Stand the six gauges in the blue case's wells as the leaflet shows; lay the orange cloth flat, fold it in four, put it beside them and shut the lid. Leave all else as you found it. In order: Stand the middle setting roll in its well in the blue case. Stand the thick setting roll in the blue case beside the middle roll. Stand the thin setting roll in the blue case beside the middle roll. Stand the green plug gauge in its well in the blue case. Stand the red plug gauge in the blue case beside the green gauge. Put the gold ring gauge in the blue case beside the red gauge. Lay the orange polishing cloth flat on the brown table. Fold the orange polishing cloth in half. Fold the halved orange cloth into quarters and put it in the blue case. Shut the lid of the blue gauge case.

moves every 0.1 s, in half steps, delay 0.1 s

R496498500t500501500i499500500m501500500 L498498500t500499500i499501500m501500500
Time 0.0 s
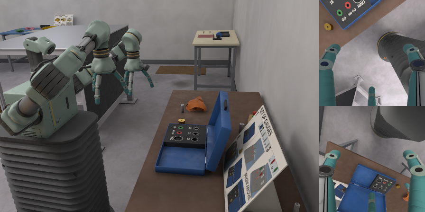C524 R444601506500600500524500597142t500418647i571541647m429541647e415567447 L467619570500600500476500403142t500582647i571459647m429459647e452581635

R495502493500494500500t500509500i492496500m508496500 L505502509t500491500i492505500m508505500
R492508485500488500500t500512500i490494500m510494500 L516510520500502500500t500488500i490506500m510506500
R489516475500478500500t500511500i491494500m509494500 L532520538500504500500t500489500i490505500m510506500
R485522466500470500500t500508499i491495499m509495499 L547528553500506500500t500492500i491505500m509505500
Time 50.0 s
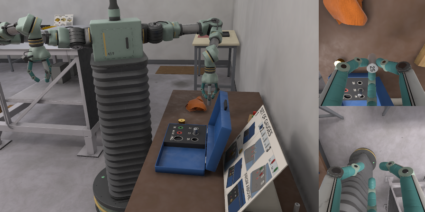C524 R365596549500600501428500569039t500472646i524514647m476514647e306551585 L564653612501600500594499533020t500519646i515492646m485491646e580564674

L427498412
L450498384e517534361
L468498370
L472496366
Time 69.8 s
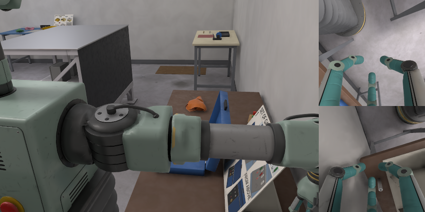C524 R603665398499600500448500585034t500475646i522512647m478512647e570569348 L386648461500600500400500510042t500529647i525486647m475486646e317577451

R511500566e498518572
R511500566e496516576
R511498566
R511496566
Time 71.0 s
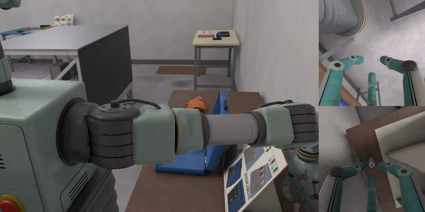C524 R608666423499600500448499585034t500475646i522512647m478512647e568574375 L386648461500600500400500510042t500529647i525486647m475486646e317576451

R498508500
R496522500498500498500
R496534500
R496536500
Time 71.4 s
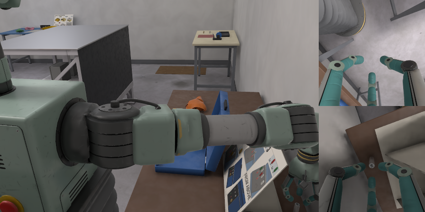C524 R609667423500600500448500586034t500475646i522512647m478512647e567575376 L386648461500600500400500510042t500529647i525486647m475486646e317576451

R496536498
R496530498
R496518498
hold
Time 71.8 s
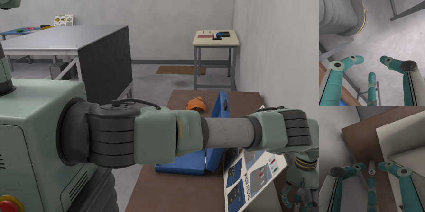C524 R608674423500600499448501585034t500475646i522512647m478512647e566580379 L386648461500600500400500510042t500529647i525486647m475486646e317576451

R498500498
hold
hold
Rt500504500i496498500m504498500
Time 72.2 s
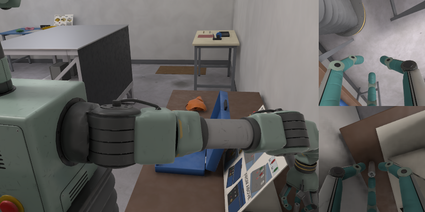C524 R608676423500600500448501585034t500475646i522512647m478512647e565581379 L386648461500600500400500510042t500529647i525486647m475486646e317576451

Rt500511500i490494500m510494500
Rt500503499i495498498m505498498
Rt500502500i497499499m503499499
Rt500501500i499499499m501499499
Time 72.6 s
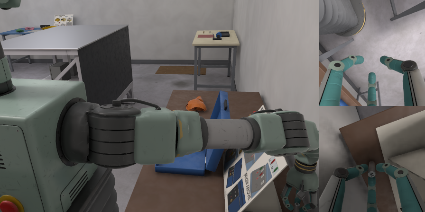C524 R608676423500600500448501585020t500482646i515509646m485509646e565581379 L386648461500600500400500510042t500529647i525486647m475486646e317576451

Rt500505499i495497499m505497499
Rt500502501i499499501m501499501
Rt500504501i497498501m503498501
Rt500501500i499500500m501500500
Rt500506498i493496497m507496497
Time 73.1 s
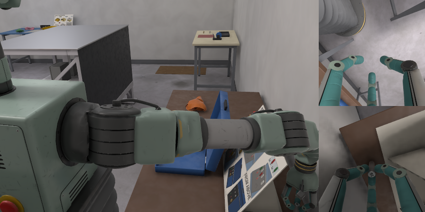C524 R608676423500600500448501585015t500485647i513508647m487508647e565581379 L386648461500600500400500510042t500529647i525486647m475486646e317576451

Rt500508496i489494494m511494494
Rt500508496
R496492498
R496476498
R496458498
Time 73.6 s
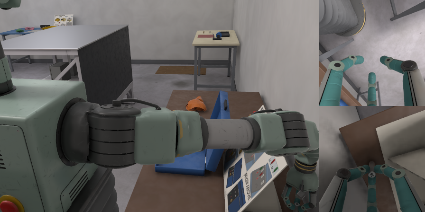C524 R608675423500600500448501585011t500486646i512507646m488507646e566581379 L386648461500600500400500510042t500529647i525486647m475486646e317576451

R498446498
R496446500
R496462498
hold
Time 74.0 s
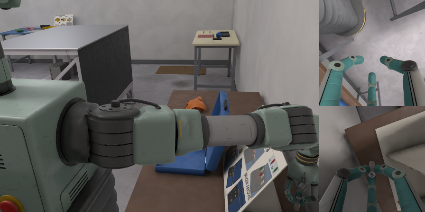C524 R609668423501600500448501585011t500486646i512507646m488507646e567576376 L386648461500600500400500510042t500529647i525486647m475486646e317576451

R498492498
hold
hold
R492494479
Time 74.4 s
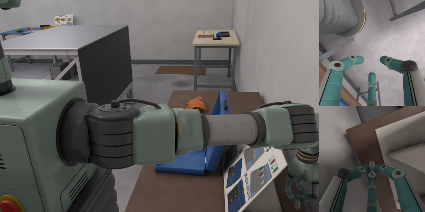C524 R609667423500600500448501585011t500486646i512507646m488507646e567575375 L386648461500600500400500510042t500529647i525486647m475486646e317576451

R487494456502500500500
R484492428502498500500
R479492413
R478492403500498502500
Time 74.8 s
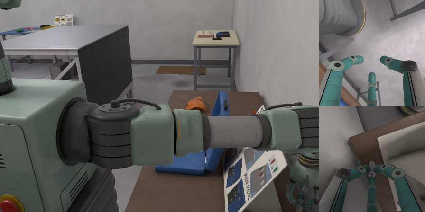C524 R607666415500600500448500585011t500486646i512507646m488507646e569573368 L386648461500600500400500510042t500529647i525486647m475486646e317576451

R476492401500498502500
R476492401
R476492403500496500500
R472490404500496500500
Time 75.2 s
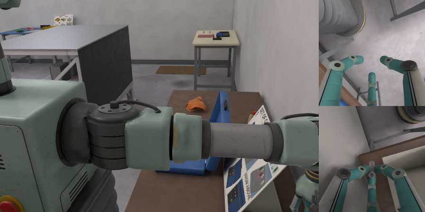C524 R603666399500600500447500585011t500486646i512507646m488507646e570570350 L386648461500600500400500510042t500529647i525486647m475486646e317576451

R462490407500492500500
R437486429500488502500e479496411
R412482454500480502500e480498423
R393480485500476500500e482500440
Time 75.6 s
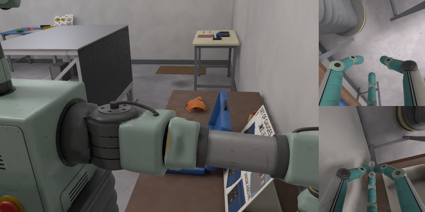C524 R596664384499600500442500582011t500486646i512507646m488507646e568568333 L386648461500600500400500510042t500529647i525486647m475486646e317576451

R383478504500472500500
R380478515500472500500
R379478519500472502500
R379478517500472502500
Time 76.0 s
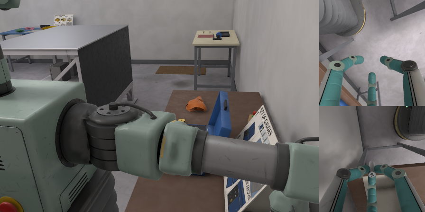C524 R576661384500600500429500571011t500486646i512507646m488507646e565568324 L386648461500600500400500510042t500529647i525486647m475486646e317577451

R379478519500470502500
R381480526500470500500
R386480536500468500500
R392482551500466500500
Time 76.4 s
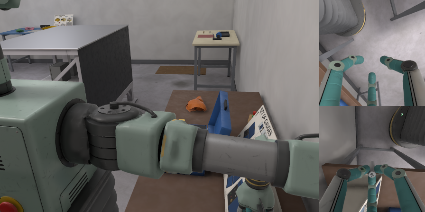C524 R553658389500600500417500555011t500486646i512507646m488507646e566567328 L386648461500600500400500510042t500529647i525486647m475486646e317577451

R399484564500466502500
R409488579500464502500i491493494m509494494
R418490588500464502500e518510633
R424490592502462500500e509502642
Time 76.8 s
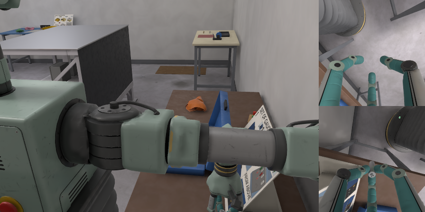C524 R539656400499600499408500539011t500486646i512506646m488507646e569569341 L386648461500600500400500510042t500529647i525486647m475486646e317577451

R428490595502464500500e499498645
R428490595502464500500e489500644
R427490597500464500500
R427492597500462500500
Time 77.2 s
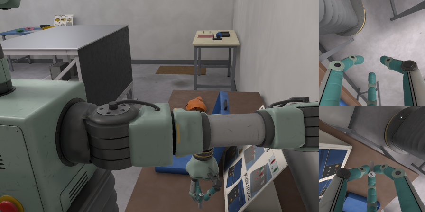C524 R526655417499600500402499518011t500486646i512506646m488506645e570569365 L386648461500600500400500510042t500529647i525486647m475486646e317576451

R427490597500462500500
R427490597502464500500
R428492595502464500500
R430492593502464500500
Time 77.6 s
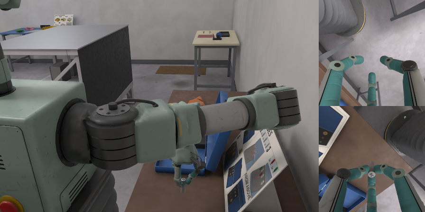C524 R512654437500600500400500492011t500486646i512506646m488506645e562570393 L385648461500600500400500510042t500529647i525486647m475486646e317577451

R432492589500466500500
R444492574500472500500
R458492556500478500500i491495495m509495496
R477494532
